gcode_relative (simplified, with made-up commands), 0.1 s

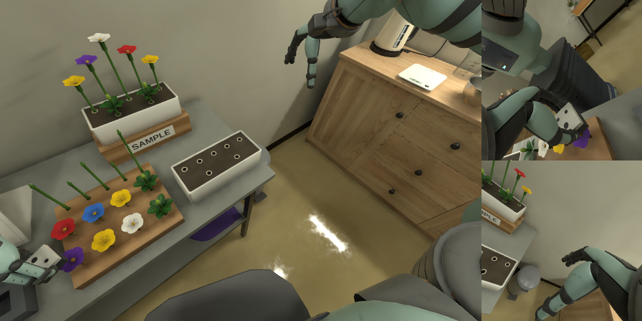R 486 -277 326, 0 0 -100, 100 0 0, 81, tips 13 -10 103, 18 89 104, 3 90 105. L 300 286 141, 4 -5 -100, 74 67 -1, 40, tips 12 -13 104, 17 -64 105, 3 -65 105. Base. Camera 137 -24 551, 56 -21 -80, -30 -95 4

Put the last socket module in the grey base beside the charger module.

T2 G91 G1 X-4.1 Y22.9 Z-5.6 A-0.1 B-0.2 C-3.6 S25.1
